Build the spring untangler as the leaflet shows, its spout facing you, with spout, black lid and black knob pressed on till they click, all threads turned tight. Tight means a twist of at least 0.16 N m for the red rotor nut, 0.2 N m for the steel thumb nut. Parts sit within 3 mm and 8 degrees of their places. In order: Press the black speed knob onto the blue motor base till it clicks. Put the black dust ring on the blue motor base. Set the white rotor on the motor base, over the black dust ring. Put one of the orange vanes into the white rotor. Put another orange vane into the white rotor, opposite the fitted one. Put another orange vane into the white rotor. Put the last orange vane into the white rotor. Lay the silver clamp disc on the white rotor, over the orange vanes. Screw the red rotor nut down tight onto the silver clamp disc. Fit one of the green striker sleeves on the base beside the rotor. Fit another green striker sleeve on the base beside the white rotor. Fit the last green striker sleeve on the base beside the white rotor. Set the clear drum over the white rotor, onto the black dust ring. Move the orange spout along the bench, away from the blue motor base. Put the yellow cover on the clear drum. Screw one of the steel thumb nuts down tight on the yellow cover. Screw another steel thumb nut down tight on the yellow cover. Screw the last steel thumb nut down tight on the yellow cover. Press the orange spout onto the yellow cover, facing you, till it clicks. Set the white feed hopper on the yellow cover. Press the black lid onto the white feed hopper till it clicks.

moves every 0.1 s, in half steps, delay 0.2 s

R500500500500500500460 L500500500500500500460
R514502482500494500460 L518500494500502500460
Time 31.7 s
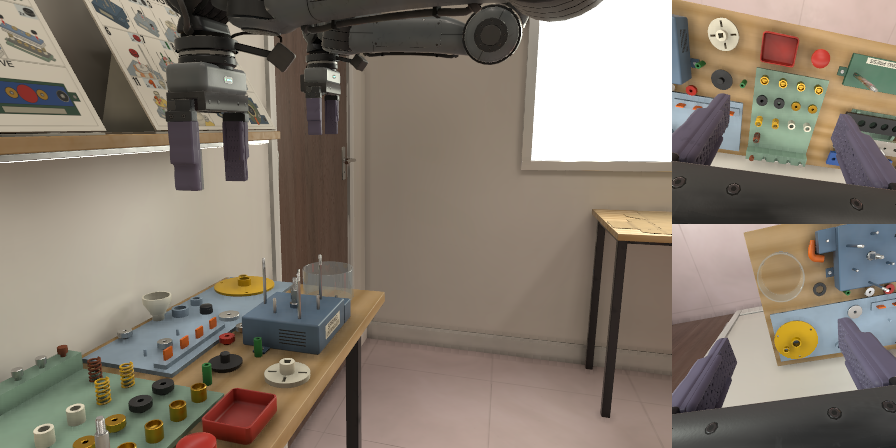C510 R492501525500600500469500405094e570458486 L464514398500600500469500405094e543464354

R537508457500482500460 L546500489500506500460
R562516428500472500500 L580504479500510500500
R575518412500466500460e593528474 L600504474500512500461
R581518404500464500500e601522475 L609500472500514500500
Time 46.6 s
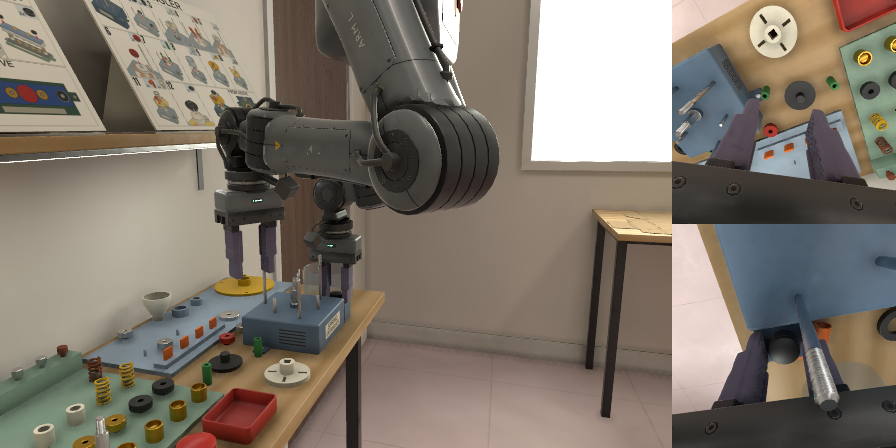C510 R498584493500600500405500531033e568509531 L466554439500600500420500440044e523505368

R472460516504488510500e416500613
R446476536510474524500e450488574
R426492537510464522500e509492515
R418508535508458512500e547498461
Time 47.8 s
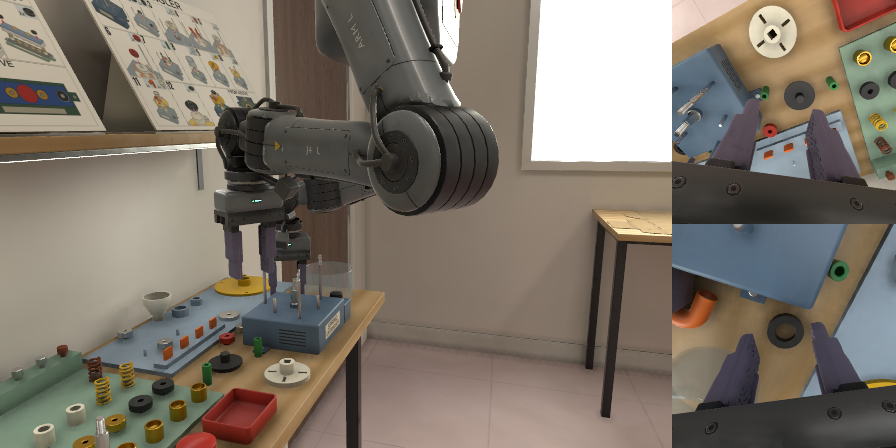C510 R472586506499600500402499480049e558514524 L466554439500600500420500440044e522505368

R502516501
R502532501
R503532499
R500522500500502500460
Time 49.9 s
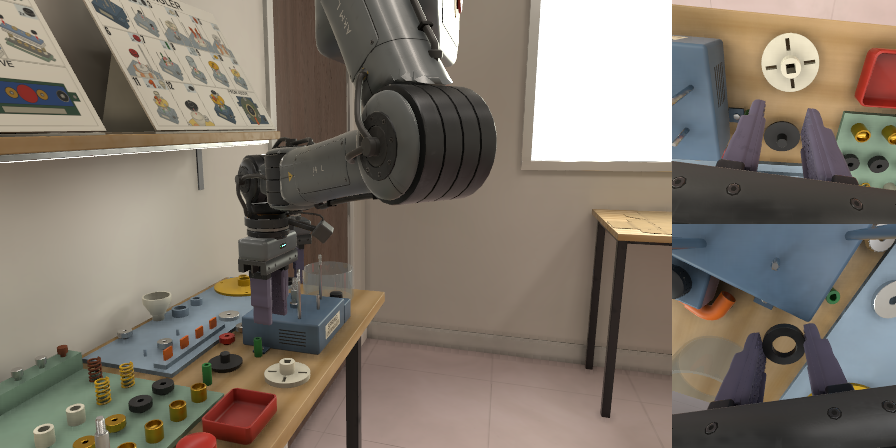C510 R473575499499600500408500461037e555514536 L474573436500600500465500406035e520501359

R517468416498444499500 L511526494502476501500
R515482437498456499500 L509514499502488501500
R510492454498470499500
R504496476500484500500
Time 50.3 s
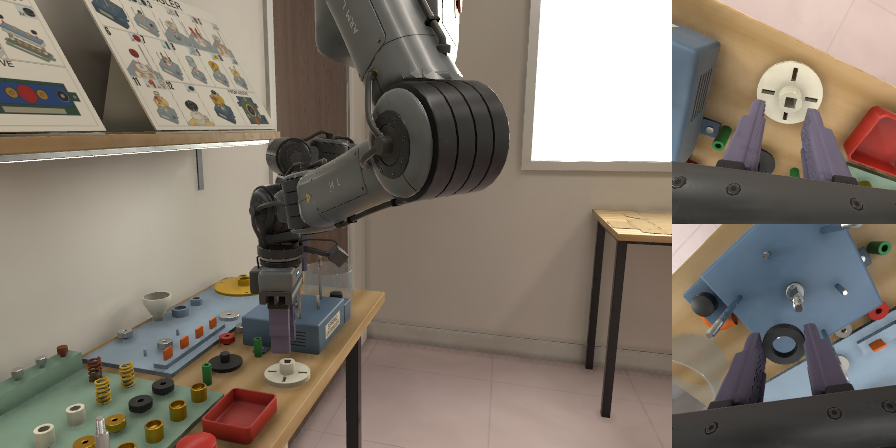C510 R478565480500600501434500425037e545515540 L479582434500600500493500400035e522501360

R501498492
hold
L500500500
R500504500 L499504497
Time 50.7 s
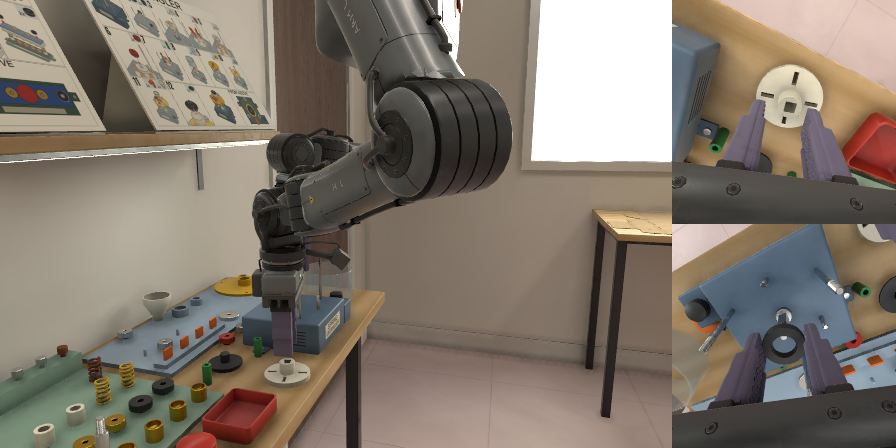C510 R479564474500600500446500416037e542516538 L479583434500600500494500400035e522501360

R501516498 L500522494
R501530498498500499500 L504538491
R501546498 L505540493
R502556501 L502530496
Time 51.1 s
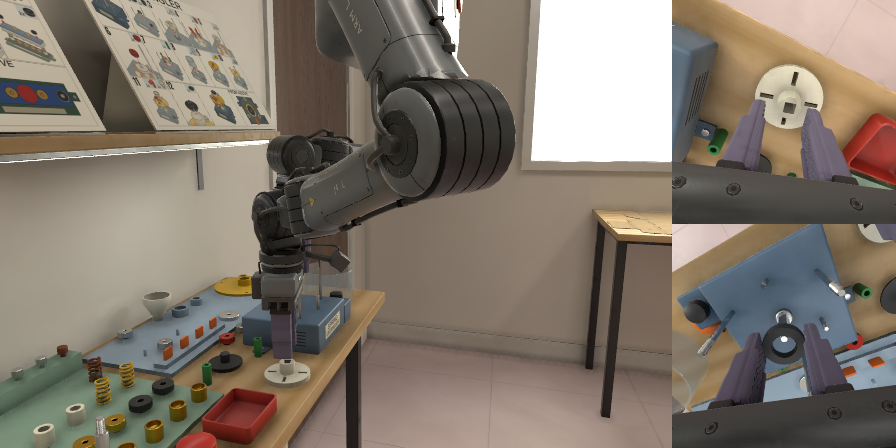C510 R480565474500600500446500416037e543516538 L479585433500600500494500400035e524501361

R500548500 L498516499
R499534502
R500524500
R500518500
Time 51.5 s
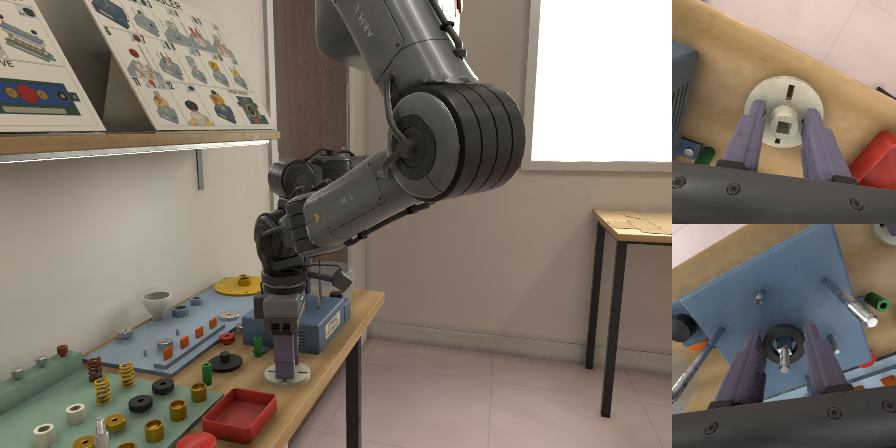C510 R480576473501600500446500416037e545516535 L480591432500600500494500400035e526501363

R500510500
hold
hold
R500502500500500500510 L500500500500500500465
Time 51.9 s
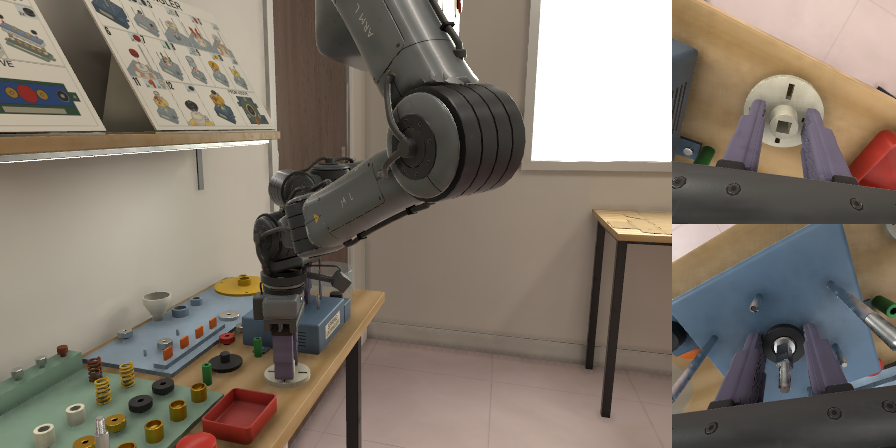C510 R480580474500600500446500416037e546516534 L480591432500600500494500400035e526501364

R500502500500500500508
hold
hold
hold
hold
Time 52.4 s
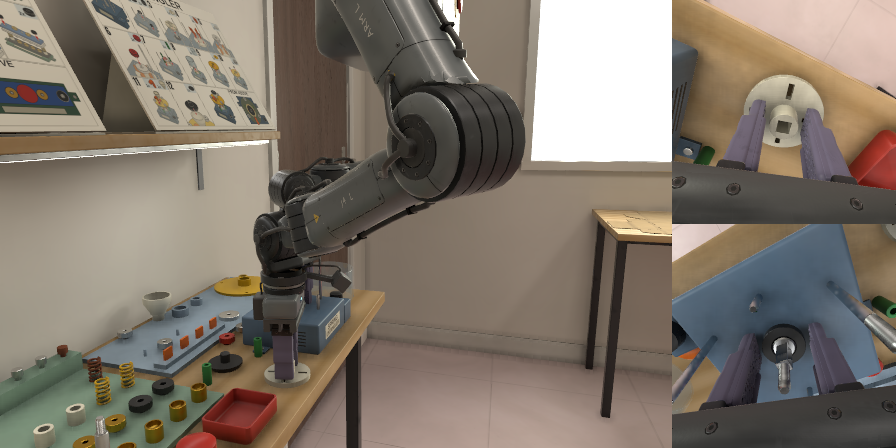C510 R480580474500600500446500416045e546516534 L480591432500600500494500400027e526501364

hold
hold
R500484500 L500490500
R500454500 L502472501
R496432514 L501458503
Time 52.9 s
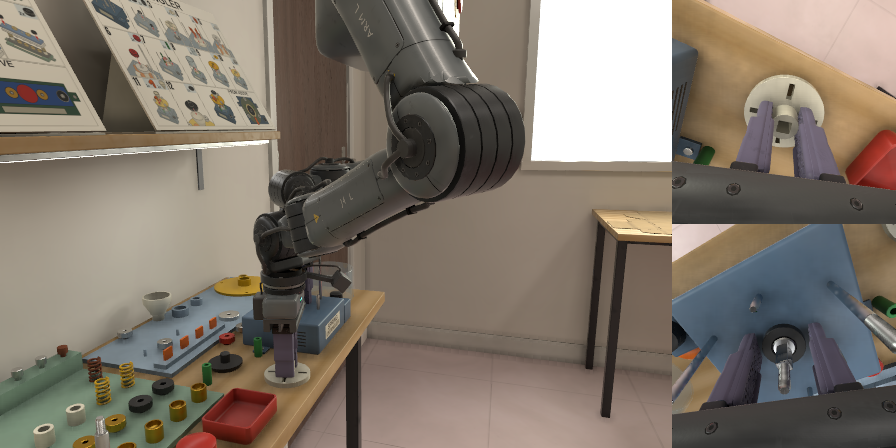C510 R480580474500600500446500416045e546516534 L480591432500600500494500400022e526501364

R491426537 L498452506
R486448570500496500500 L493444517501502498500
R479484602500494500500 L488432534502506496500
R477510623503494499500 L487418547502508496500
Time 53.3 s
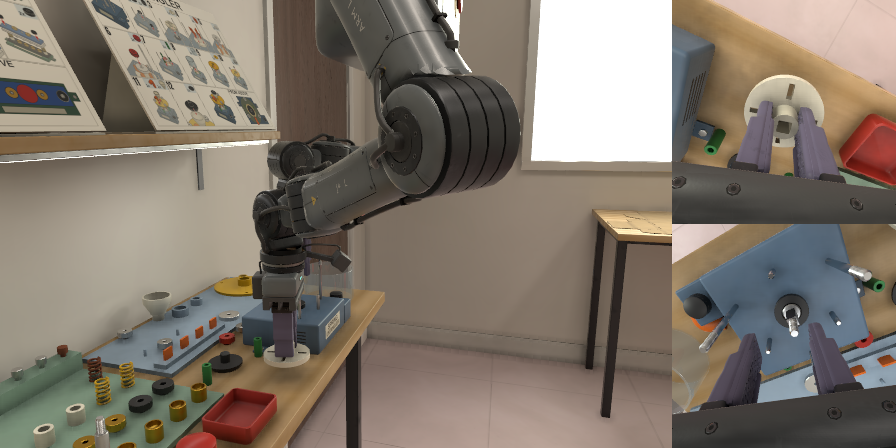C510 R478565479500600499446499416045e546516538 L479582433500600500494500400022e524500360

R476520626502494501500 L486408555502508496500
R473522621502494501500 L483408558502510496500
R479522619502494501500 L485414563503510497500
R481518603502496501500 L487438577502510501500
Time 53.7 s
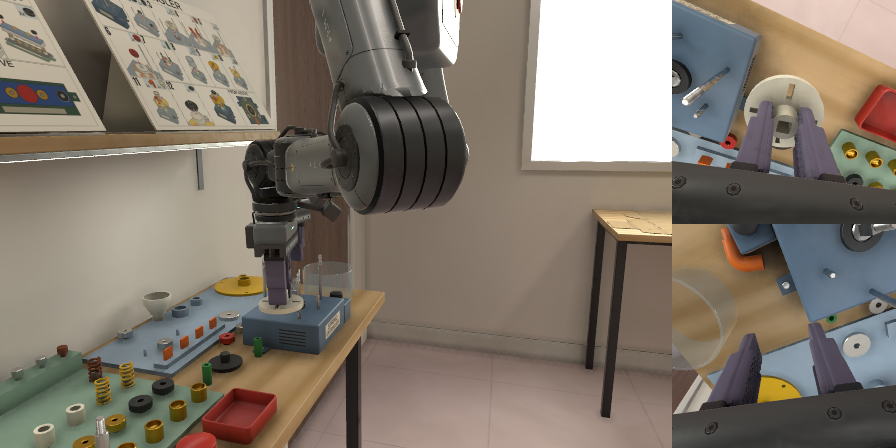C510 R474567505500600499450499413045e558513534 L476563443502600502488502401022e513504360

R487514573 L492472598499514502500
R490508544502498501500 L501508602497516501500
R496504520 L519536586499512502500
L528546557498510504500
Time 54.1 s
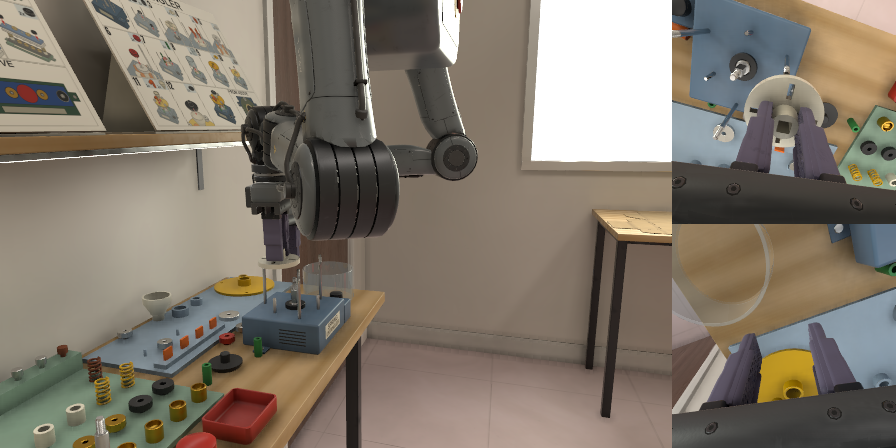C510 R470571524500600500452500412045e561513523 L474553462502600502479502402022e502513374

R502502496 L526540532
L515526517500504500500
L508510506
L504502500502500501500
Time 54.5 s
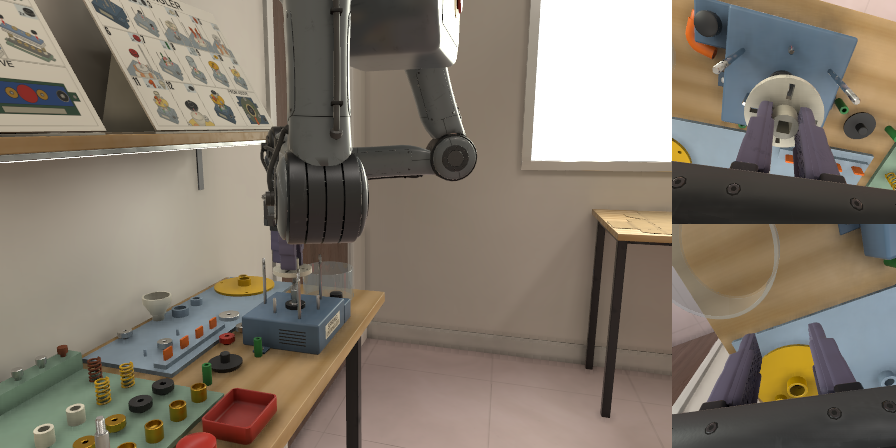C510 R470571525500600500453500412045e560514523 L479561473500600500473500404022e496516385

L501500498
hold
L497506501
L498518499
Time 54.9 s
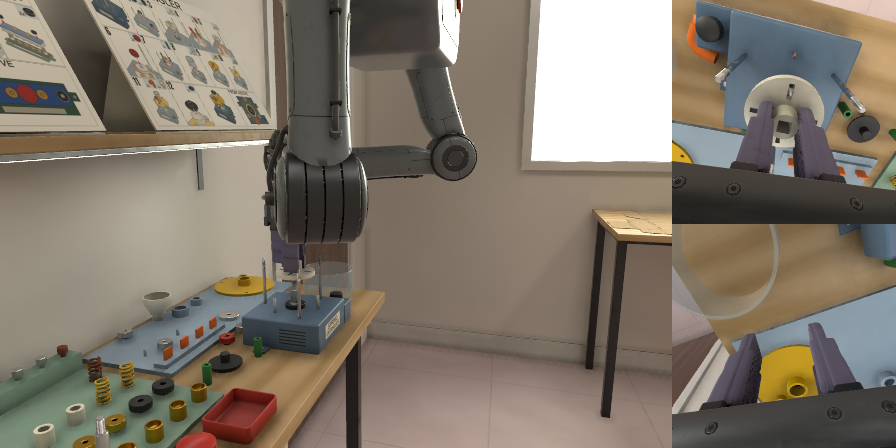C510 R470571525500600500453500412045e560514523 L480562474500600500472500404022e496516385

L498528499
L498534499
L500536500
L500536500
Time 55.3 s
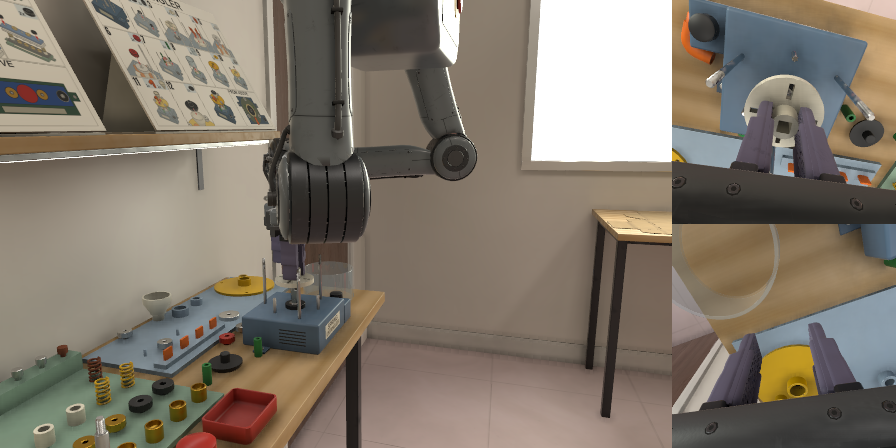C510 R470571525500600500453500412045e560514523 L479567474500600500472500404022e496516385

L500534500
L500528500
L500518500
hold
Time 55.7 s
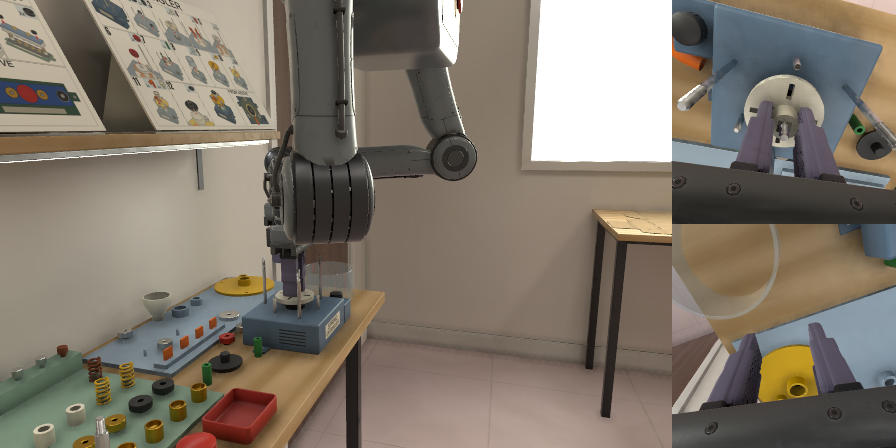C510 R470571525500600500453500412045e560514523 L479574474500600500472500404022e497516385

hold
L500500500
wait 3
L500500500500500500510
L500500500500500500508
hold
hold
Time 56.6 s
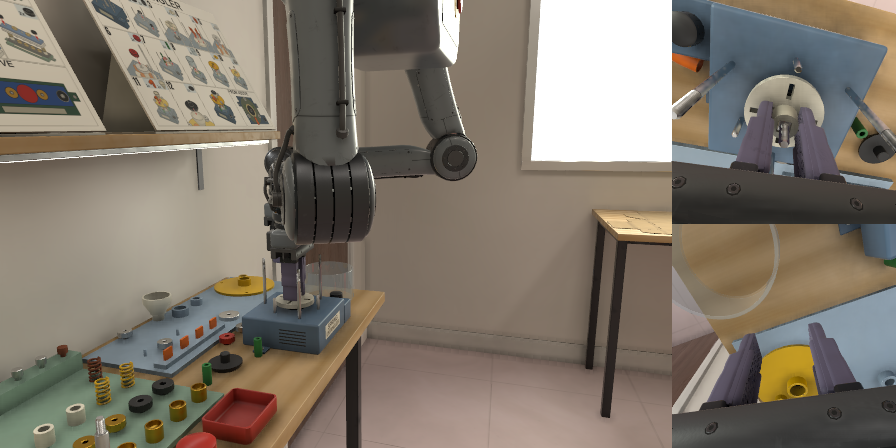C510 R470571525500600500453500412045e560514523 L479575474500600500472500404022e497516385

hold
hold
L500490500
L500466500
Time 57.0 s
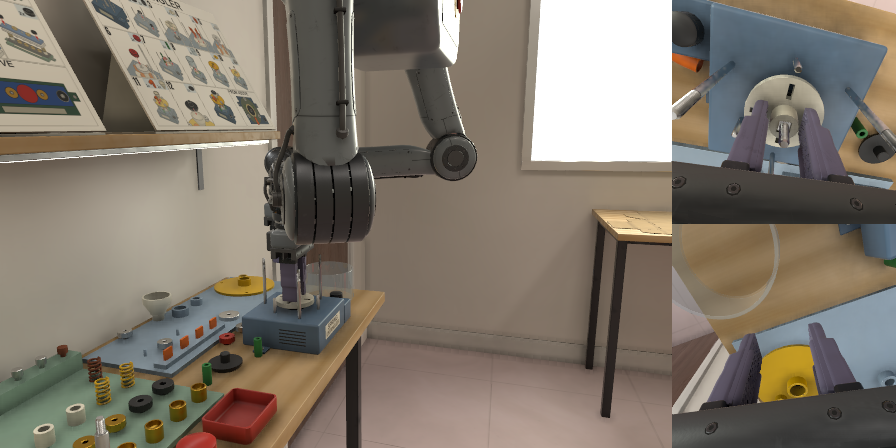C510 R470571525500600500453500412045e560514523 L479575474500600500472500404030e497516385

L495450496500494500484
L483448484500478500500
L468464472500460500500
L450488460497444501500
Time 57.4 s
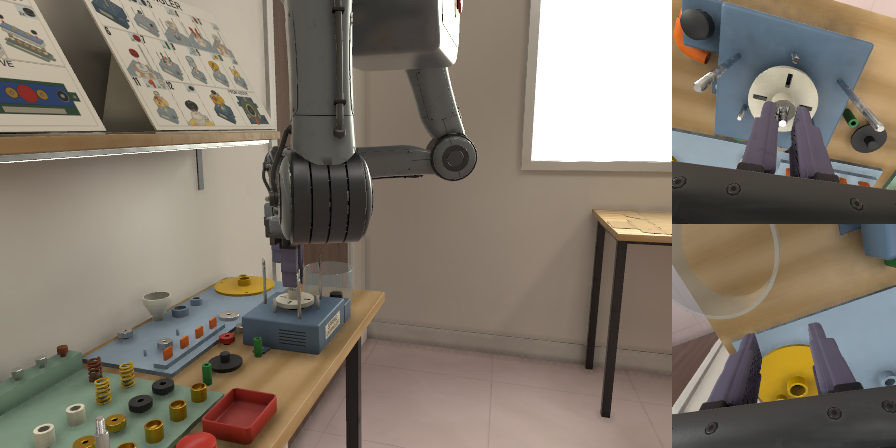C510 R470571525500600500453500412045e560514523 L478568473500600501476501403015e497516384

L425504447495434502500
L429526457497432501500
L439534475500432500500
L434534481500432500500
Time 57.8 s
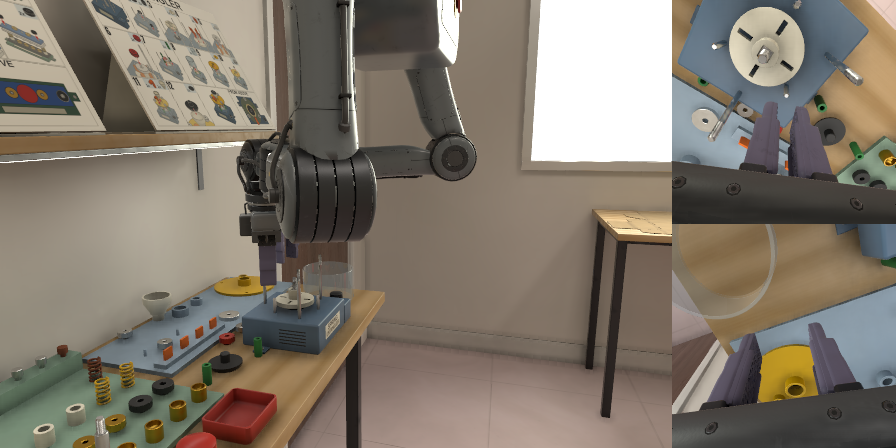C510 R469571525500600500453500412045e560514522 L467567465500600500519500402014e498515381

L427532483500432500500
L428532490500432500500
L432532498500434500500
L434528503499438502500
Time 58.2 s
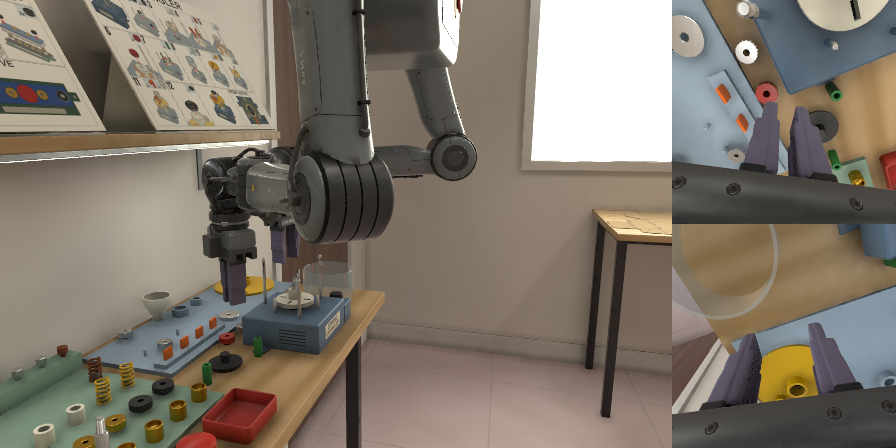C510 R470571525500600500453500412045e560514523 L452574461501600500566500425014e501516385

L442524504499446502500
L457518504499460502500
L475510503500476500500
L491504501500490500500
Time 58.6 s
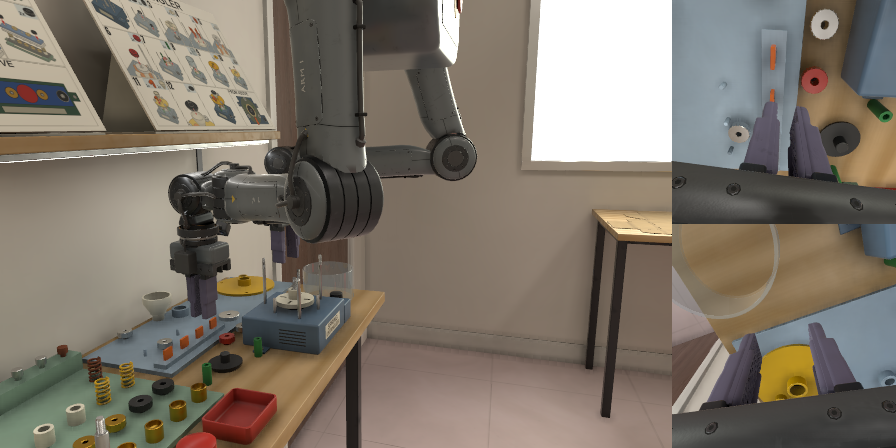C510 R470571525500600500453500412045e560514523 L439580461500600500592500460014e499518396

hold
L500500500
hold
L500506500
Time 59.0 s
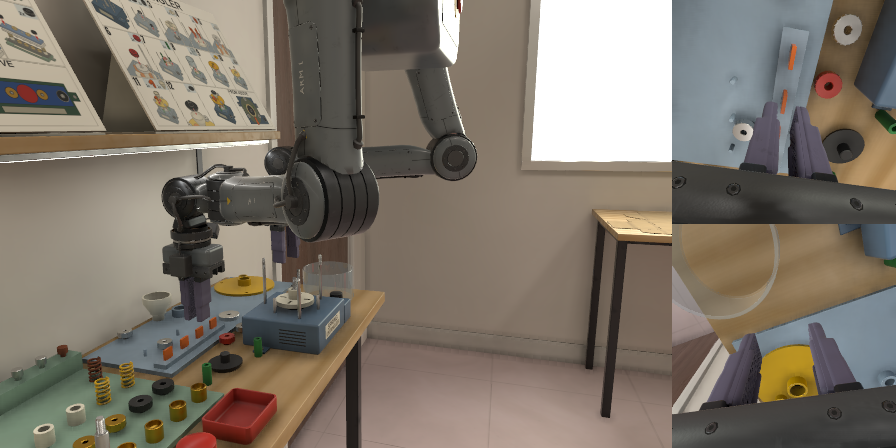C510 R470571525500600500453500412045e560514523 L437581461500600500594500467014e498518399

L500522500500498500500
L500534500500496500500
L500532500
L501522498500498500485
L501510498
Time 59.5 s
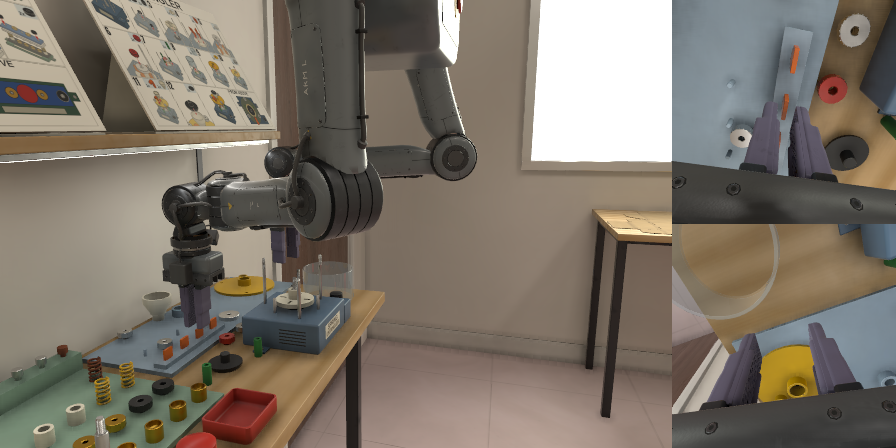C510 R470571525500600500453500412045e560514523 L437585462500600500595500468014e500518402

hold
hold
hold
hold
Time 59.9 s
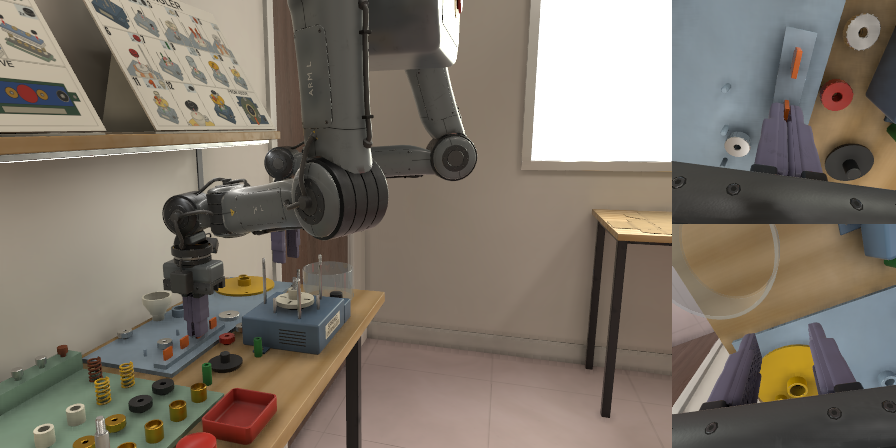C510 R470571525500600500453500412045e560514523 L437588461500600500595500469003e501518403

L500494500
L500476500
L506462500
L524462504500500496500
